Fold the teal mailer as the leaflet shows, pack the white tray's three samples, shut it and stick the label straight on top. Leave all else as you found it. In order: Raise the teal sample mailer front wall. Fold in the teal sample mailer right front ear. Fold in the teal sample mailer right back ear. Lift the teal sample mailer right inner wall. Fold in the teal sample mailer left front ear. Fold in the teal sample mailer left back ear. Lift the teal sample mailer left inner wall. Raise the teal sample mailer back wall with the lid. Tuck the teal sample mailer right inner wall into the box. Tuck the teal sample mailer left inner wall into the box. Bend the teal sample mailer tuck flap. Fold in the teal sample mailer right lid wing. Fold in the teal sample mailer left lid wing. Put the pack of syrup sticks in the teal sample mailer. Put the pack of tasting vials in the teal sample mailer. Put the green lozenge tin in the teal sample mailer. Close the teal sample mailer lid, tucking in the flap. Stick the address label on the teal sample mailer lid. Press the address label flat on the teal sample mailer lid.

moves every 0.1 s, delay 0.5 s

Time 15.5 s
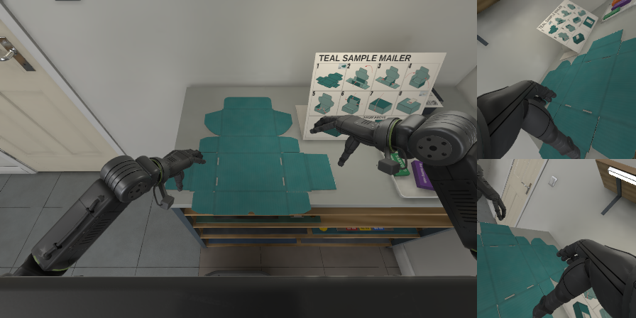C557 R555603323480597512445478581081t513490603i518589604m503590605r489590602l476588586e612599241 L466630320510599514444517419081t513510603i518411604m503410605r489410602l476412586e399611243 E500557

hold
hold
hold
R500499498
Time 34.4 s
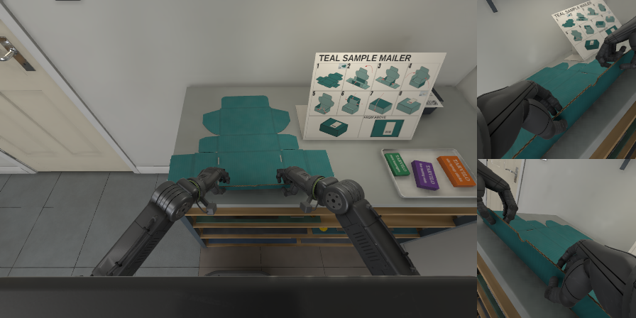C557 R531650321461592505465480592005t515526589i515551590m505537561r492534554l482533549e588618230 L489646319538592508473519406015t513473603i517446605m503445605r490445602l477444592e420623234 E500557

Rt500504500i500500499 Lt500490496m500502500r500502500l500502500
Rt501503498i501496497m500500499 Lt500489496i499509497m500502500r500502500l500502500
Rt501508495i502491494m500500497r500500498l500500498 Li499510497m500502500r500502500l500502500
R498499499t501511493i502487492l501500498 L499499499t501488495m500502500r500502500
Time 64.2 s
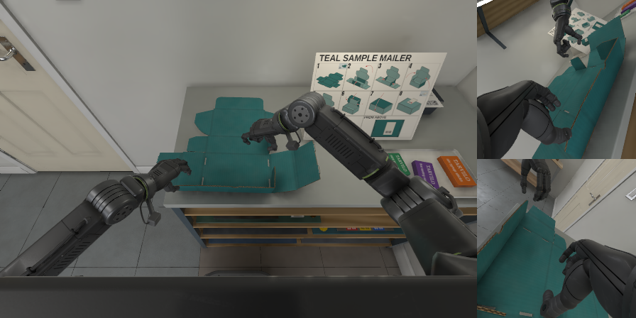C557 R515632344500600500405500532035t513507593i512572594m505537563r491534556l482532550e587600285 L459636318518595527448532421039t513486604i518435605m504435605r490434602l477432592e391604230 E500557

Rt499493500i503502501m500535510r498545517l493550519
Rt499497499i502502500m500520500r500529502l496539499
Rm500509499r500514498l500515495
Rl500507497
Rl500504498
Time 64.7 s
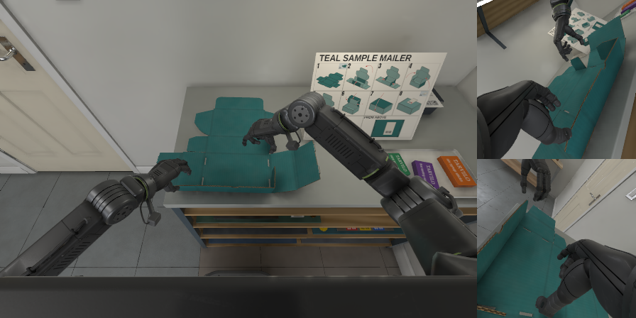C557 R515632344500600500405500532068t514494604i515587604m503561602r490548595l482537580e587600285 L459636318518595527448532421039t513486604i518435605m504435605r490434602l477432592e391604230 E500557

hold
Lt500502500i500497500m500502499
Lt500508501i499490501m500513492r500507498l500504500
Lt500516501i497483500m501524479r501524485l503520495
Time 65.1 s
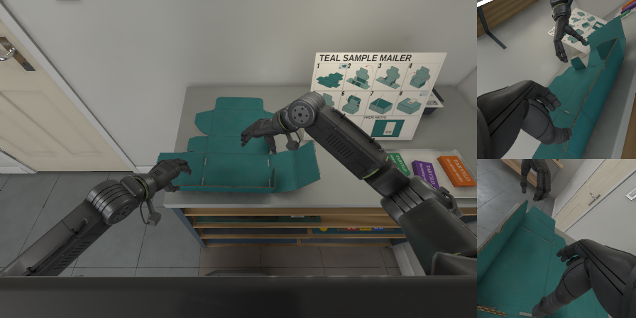C557 R515632344500600500405500532081t513490603i518590604m503589605r489588602l477584588e587600285 L459636318518595527448532421039t513486604i518435605m504435605r490434602l477432592e391604230 E500557

Lt500517500i495482499m501525466r502532464l505532481
Lt500516498i498489499m500515470r502521460l504529463
Li498493498m500504481r501507471l502514465
Li499497499m501502493l500502480
Lm501500496r500500496l501500495
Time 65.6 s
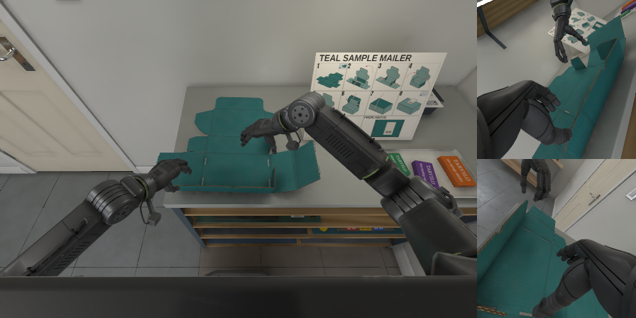C557 R515632344500600500405500532081t513489603i518590604m503590605r489590602l476588586e587600285 L459636318518595527448532421043t513491605i517428606m504444600r490439601l477435592e391604230 E500557

Lr500500498l501500498
hold
R500501499t500503501i500497501m500497500r501497500l500498501 Lt500495501i500502500m500500499l500499498
R495517500 L500502498t500491499i499507501
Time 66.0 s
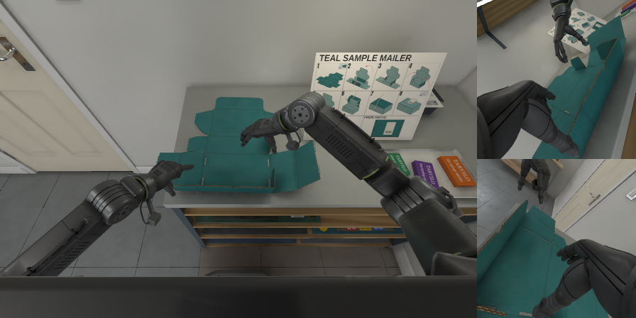C557 R515632344500600500405500532081t513489603i518590604m503590605r489590602l476588586e587600285 L459636318518595527448532421058t513509604i514414605m504463566r492466558l482468554e391604230 E500557

R488539502t500504501i500499500m500499500r500498500l500499500 L500505497t500488495i499511495
R485558504i500498501m500498500r500498500l500499501 L500507496t500487488i500514488
R487568506l501498501 L500508496t500489488i500512487
R492564505 L501509496t500491493i500508493
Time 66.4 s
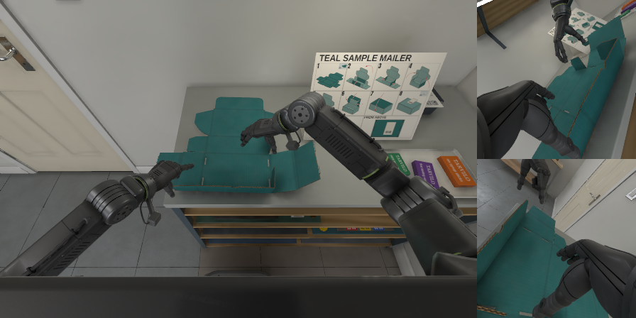C557 R515632344500600500405500532081t513490603i518589604m503589605r489589602l476587586e587600285 L459636318518595527448532421059t513509604i513412604m505463563r492466555l482467550e391604230 E500557

R496554503l500500501 L501509496t500496498i500502500
R499536500 L501509496t500501499i500499499
L500508496t500498499i500502499
R501509499 L500509496
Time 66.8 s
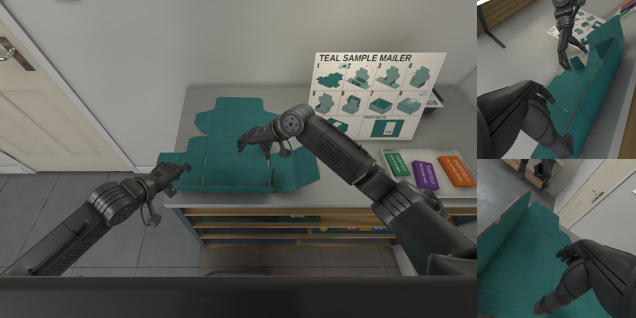C557 R511647346500600499405500532080t513494604i518586605m503586605r490586602l476585587e581604284 L459638318518595527448532421034t513493594i513429594m505463562r492466555l482467550e392604229 E500557

R501508499 L500509497t500499500i500502499
L501507499t500493499i501508498m500500498r500500498l500500499
Rm500501502 Lt500499500i500501500m499500500r500500501l500500501
Rm500501502 Lt500500499m500500501r500500501
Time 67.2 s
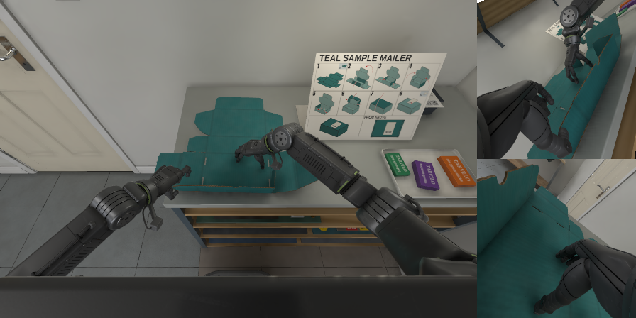C557 R510660347499600500405499532079t513494604i518585606m504585604r490586602l477584588e577608283 L459640317518595527448532421030t513490592i513431592m505463562r492466555l482467550e392604228 E500557

Lm500500501r500500501l500500501
Ri499500499 L500500500
Rm500501502
L499499502
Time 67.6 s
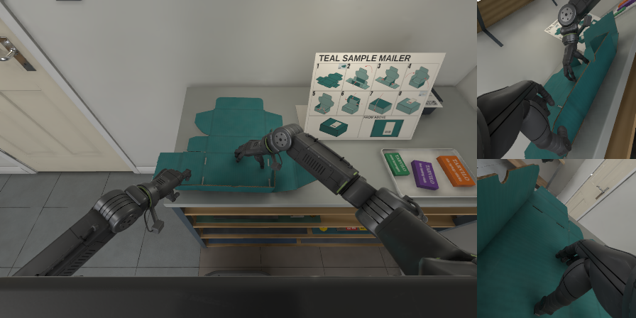C557 R509660348499600501405499532080t513493604i518585606m504585604r490586602l477584588e577608284 L459643316518595527448533421022t513485591i514437591m505463561r492466555l482467549e393605228 E500557

L497498506
Rt500501500i501500501 L496503509500501500500
Rt500502500m499502502 L497518511
Rt500503500 L499527514499504500500
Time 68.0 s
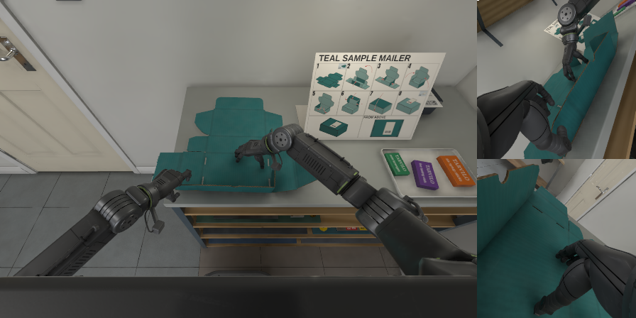C557 R509660348498600501405498533079t513493604i517585605m504585604r490586602l477584588e577608284 L459643316518595527448533421025t513486590i513435592m505463562r492466556l482467551e393605228 E500557

Rt500504501 L500522520498509501500
Rm499502502 L502509527497518502500
L505499533495527503500e478465575
L510495536492535504500e489467582
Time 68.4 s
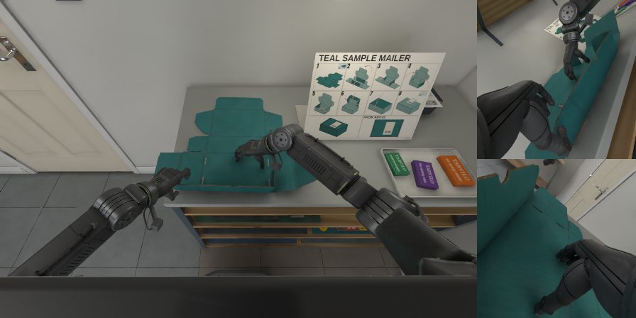C557 R509660348498600501405498533080t513493604i518586605m504585605r490586602l477584588e577608284 L458644318518595527448533421025t513486590i513435592m505463562r492466556l482467551e392604230 E500557

L519494534491540504500t501500501
L530492528491542503500
L540491517491541501500
L545492506491537499500
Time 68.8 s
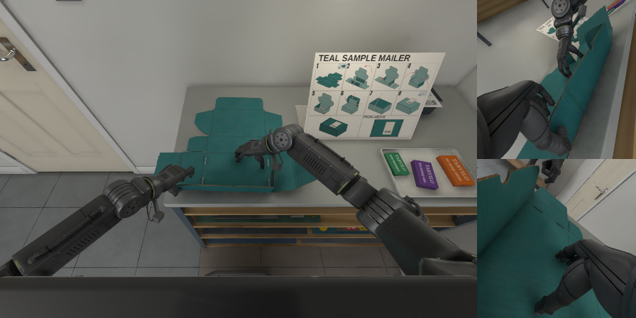C557 R509659348498600502405498532079t512494604i518585606m503586605r490586602l477584588e577608284 L459650324520595523438530428025t513487590i513435592m505463562r492466556l482467551e390603239 E500557

L545494492491530499500t499499499
L543500484491523500500
L538510479492517504500
L532518479493512507500t500499499
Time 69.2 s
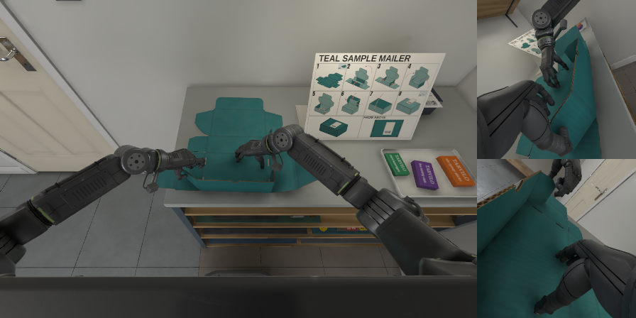C557 R510660348498600502405497532079t513494604i518585606m504585606r490586602l477584588e577608283 L465649333521598504412521457026t514488591i513435592m505463562r492466556l482467551e390596263 E500557

L524521481495509508500t500499499
L516519484496506507500
Rm498503501 L510515488
L505510492499502503500
